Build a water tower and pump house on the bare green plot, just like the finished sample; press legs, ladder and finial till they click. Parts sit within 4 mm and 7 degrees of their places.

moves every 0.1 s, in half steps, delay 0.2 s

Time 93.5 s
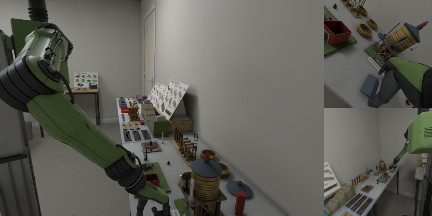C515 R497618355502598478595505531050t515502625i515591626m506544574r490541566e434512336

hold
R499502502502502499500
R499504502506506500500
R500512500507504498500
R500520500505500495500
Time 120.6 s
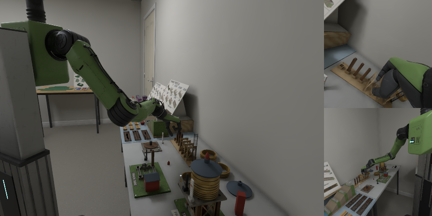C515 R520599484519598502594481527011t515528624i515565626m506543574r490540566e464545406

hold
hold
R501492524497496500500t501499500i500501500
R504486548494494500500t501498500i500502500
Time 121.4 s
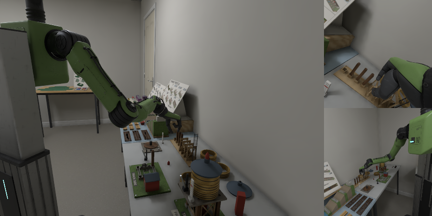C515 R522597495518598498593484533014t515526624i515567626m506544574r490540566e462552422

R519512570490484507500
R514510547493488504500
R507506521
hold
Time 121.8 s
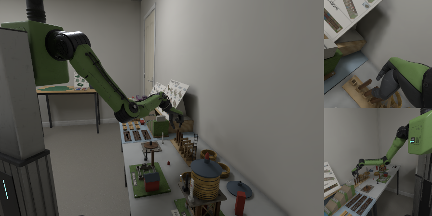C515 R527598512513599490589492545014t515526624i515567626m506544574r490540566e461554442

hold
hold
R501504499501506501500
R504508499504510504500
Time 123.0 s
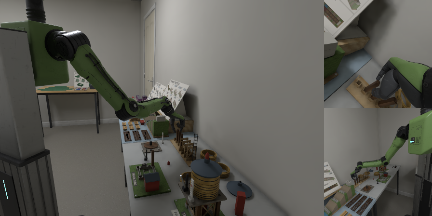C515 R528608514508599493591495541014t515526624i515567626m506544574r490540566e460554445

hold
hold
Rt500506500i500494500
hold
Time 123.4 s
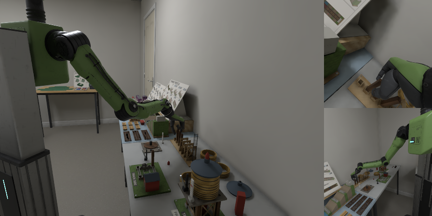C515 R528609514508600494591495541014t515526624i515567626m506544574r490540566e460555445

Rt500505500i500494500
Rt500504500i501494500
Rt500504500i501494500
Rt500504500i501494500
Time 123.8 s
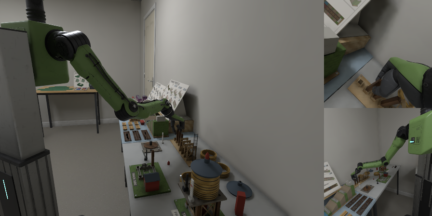C515 R528609514508600494591495541004t515532624i516560626m506544574r490540566e460555445

Rt500502499i500497499
Rt501506498i501493497m500500499r500500499
Rt501509497i501491496m501500497r500500497
hold
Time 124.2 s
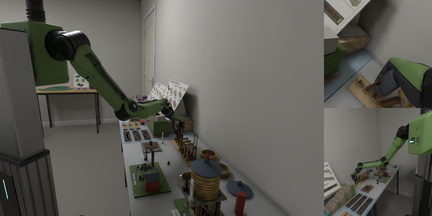C515 R528609514508599494591495541002t515533624i516557626m506544574r490540565e460555445

Rt501509497m500500497r500500497
Rm500500497r500500497
Rm500500497
Rm500500497r500500497
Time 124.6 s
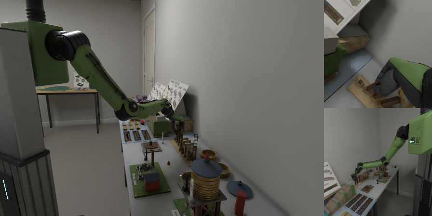C515 R528609514508599494591495541001t515534624i516557625m506544570r490540561e460555445

hold
R499492499m500500497r500501497
R499480499499500499500
R500472500m500500497
R499468501499500499500r500501499
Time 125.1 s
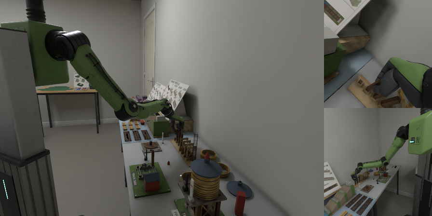C515 R528608514508599494591495541001t515534624i516557625m507544566r490541557e460554444

R497468500499500499500
R493472496499502499500m500501498r500501499
R485480490501502499500
R474488478503502497500
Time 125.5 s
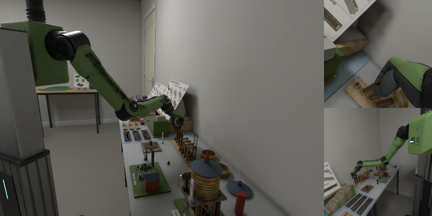C515 R527601513510599493591494541001t515534624i516557625m507544563r490542556e461554443

R470492465503502497500
R472494453502502496500
R475498439502502493500
R479502420502504493500
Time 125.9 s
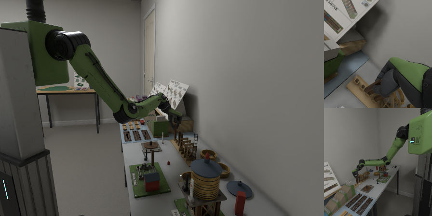C515 R523599508512599494592491539002t515534624i516557625m507545562r490543556e460555432

R484504405500504492500
R488504398500502492500
R497504404497500491500
R506504414496500493500
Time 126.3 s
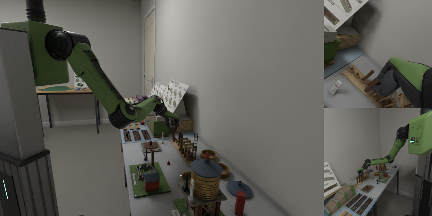C515 R519599490518598495592485537002t515534624i516557625m507545562r490543556e462549410

R510504430494500494500
R511502448
R508502468496500498500
hold
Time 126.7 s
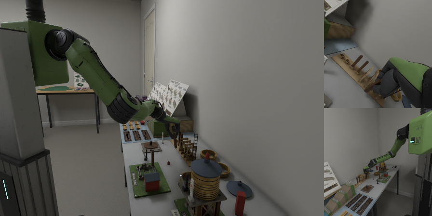C515 R521600472523597492591481538002t515534624i516557625m507545562r490543556e468536397

hold
hold
B500500495
B500500482
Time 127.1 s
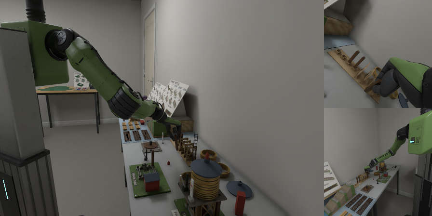C515 R521600470524597491591481538002t515534624i516557625m507545562r490543556e468535396

R500500497 B500500463
B500500447
B500500439
R500498497 B500500439
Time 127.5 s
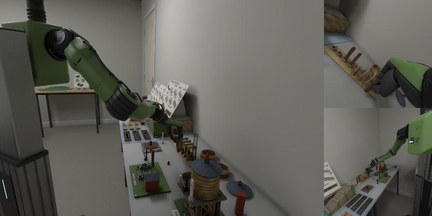C515 R523600459523597489593482532002t515534624i516557625m507545562r490543556e464535386

B500500446
R499498502500500500500 B500500459
B500500478
R501500503
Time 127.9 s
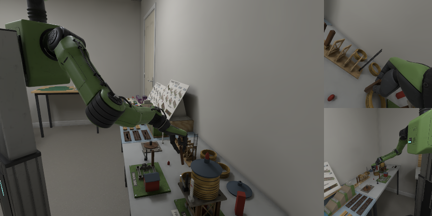C515 R525600431521597486597481515002t515534624i516557625m507545562r490543556e455534371

R501500505
hold
hold
hold
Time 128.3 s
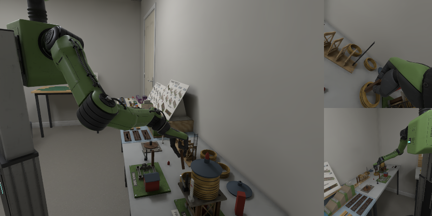C515 R525600428520597486597481513002t515534624i516557625m507545562r490543556e454535370

R496500500
R479498496502496501500
R456498492502492504500
R430498488503486507500
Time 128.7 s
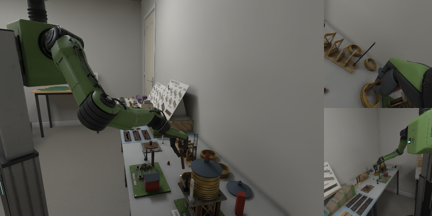C515 R524600428520597486597482513002t515534624i516557625m507545562r490543556e454534369

R413500485504484512500
R408504486504482516500
R415510490502480520500
R431512493501484517500
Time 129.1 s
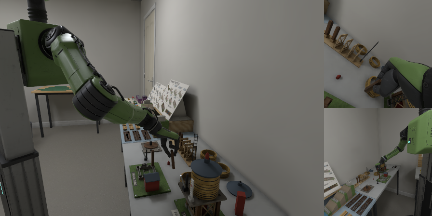C515 R509599425515598490597487523002t515534624i516557625m507545562r490543556e458518361

R452510494502488513500
R474504496500494507500
hold
R498500499
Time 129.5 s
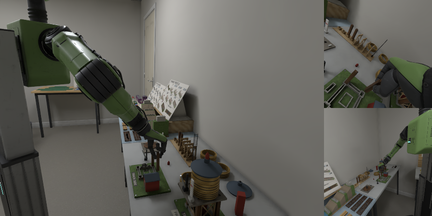C515 R496601424506600492594497533002t515534624i516557625m507545562r490543556e461510360

hold
hold
R501508498502500501500
R501516498
R498516499
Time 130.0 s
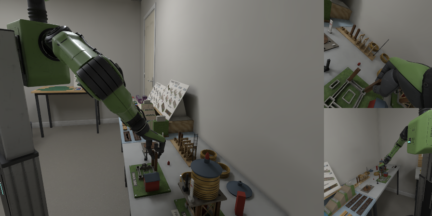C515 R496601424505600492594498533002t515534624i516557625m507545562r490543556e460511360

R497512501
R500512500
R502512501
R502512501
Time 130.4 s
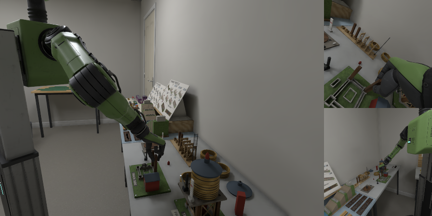C515 R496605424505600493594498533002t515534624i516557625m507545562r490543556e455517358

R499510502
R500512500
R500510500
R500508500
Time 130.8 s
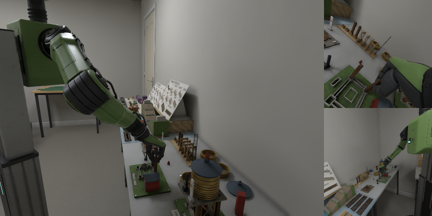C515 R496607424505600493594498533001t515534624i516557625m507545562r490543556e452521358

hold
hold
hold
R502488501
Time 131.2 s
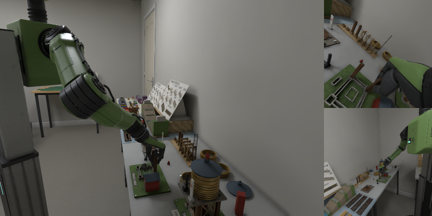C515 R496608424505600493594498533001t515534624i516556625m507545562r490543556e451522358

R502478501
R500474500
R500478500
R500484500502504501500
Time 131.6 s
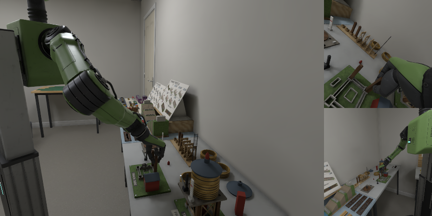C515 R496605424505600493594498533002t515534624i516556625m507545562r490543556e456516358

R501490498503506502500
R501494498505508503500
R502494501507508504500
hold
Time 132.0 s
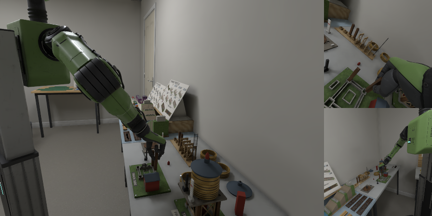C515 R496602424504600494595498531002t515534624i516556625m507545562r490543556e461510360

hold
R500500500
hold
hold
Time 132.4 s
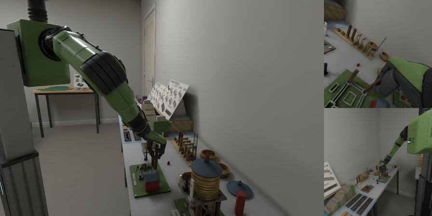C515 R496602424502600497596498528002t515534624i516556625m507545562r490543556e463508361

hold
R498508499500502500500
R498514499503506499500
R498516499
R498514499
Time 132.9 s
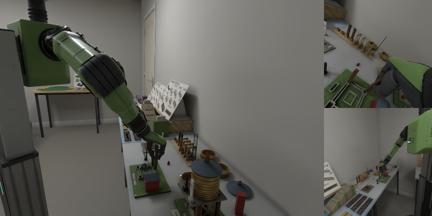C515 R496603424503600498597498526002t515534624i516556625m507545562r490543556e459511359

R500512500
R499510502
R499510502
R500512500
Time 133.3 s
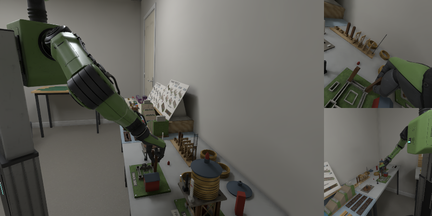C515 R496606424503600498597498525002t515534624i516556625m507545562r490543556e455517358

R500512500
R500510500
hold
hold
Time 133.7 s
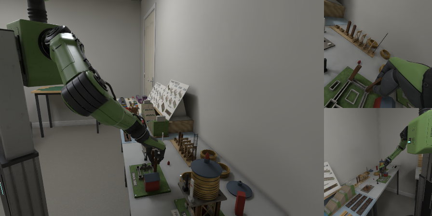C515 R496608423503600498597498525001t515534624i516556625m507545562r490543556e451521358

R500492500
R500482500
R502476501
R500476500498502499500
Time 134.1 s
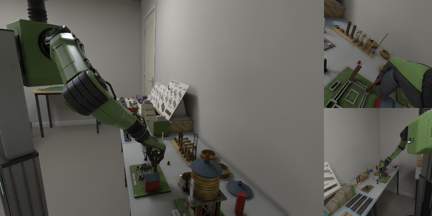C515 R496607423503600498597498525002t515534624i516556625m507545562r490543556e454518358

R499482502498504499500
R500488500498504499500
R500492500500504500500
hold
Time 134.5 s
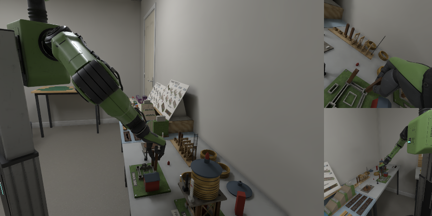C515 R496603424504600497597497523002t515534624i516556625m507545562r490543556e459512359

hold
R500500500
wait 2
R500508500500498500500
R501516498502498501500
R501518498502498501500
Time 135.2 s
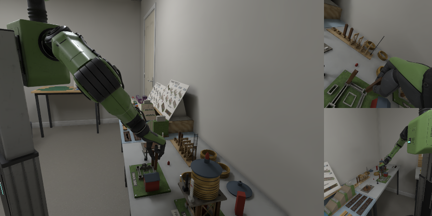C515 R496602423503600498597497522002t515534624i516556625m507545562r490543556e459512359

R500516500
R499514502
R499514502
R500514500
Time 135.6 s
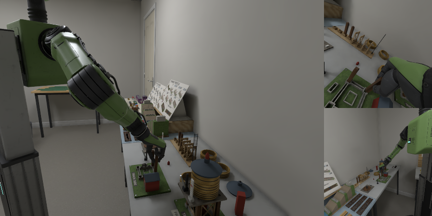C515 R496606423503600499597498524002t515534624i516556625m507545562r490543556e454518358

R500512500
hold
R500504500
hold
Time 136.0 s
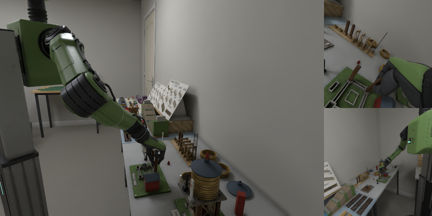C515 R496609423503600499597498524001t515534624i516557625m507545562r490543556e451522358

hold
R501492498
R501480498
R501476498
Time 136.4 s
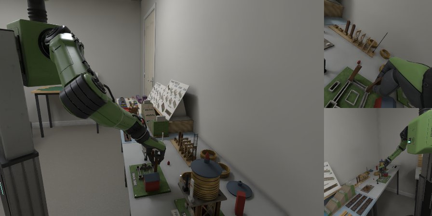C515 R496609424503600499597497524001t515534624i516557625m507545562r490543556e452521358

R500478500498500499500
R498484499500500500500
R498490499503500502500
R499496497505502503500
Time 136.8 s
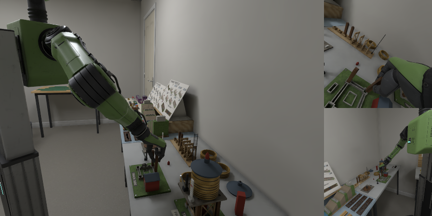C515 R497604423503600498597497524001t515534624i516557625m507545562r490543556e458513359

R501498498504502505500
hold
hold
R499500502500500500500
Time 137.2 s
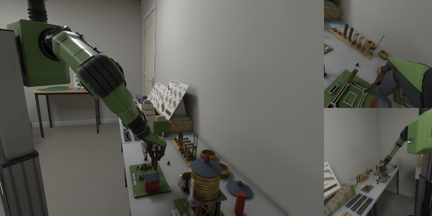C515 R497603423500600501597499523001t515534624i516557625m507545562r490543556e462508360

hold
R500500500
hold
R499504502498500499500
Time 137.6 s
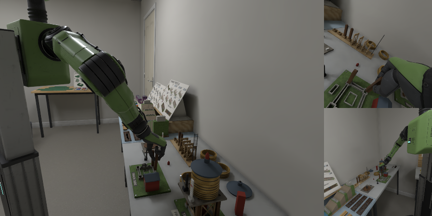C515 R496603423500600501597499523001t515534624i516557625m507545562r490543556e462508360

R496510502498500496500
R496512502498498496500
R498512503
R500512504t500508498
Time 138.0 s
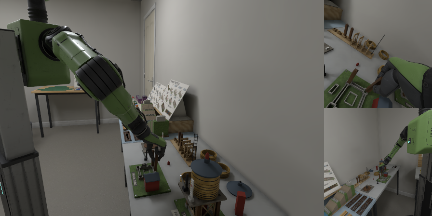C515 R496605423502600500597498523001t515534624i516557625m507545562r490543556e457514358

R499512502
R500512500
R500512500
R499512502
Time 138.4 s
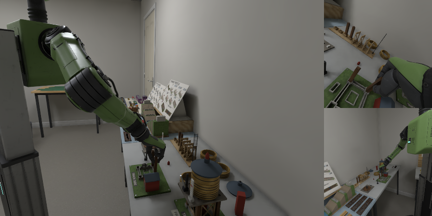C515 R496607424502600500597498524002t515534624i516557625m507545562r490543556e453519358

R499512502
hold
hold
hold
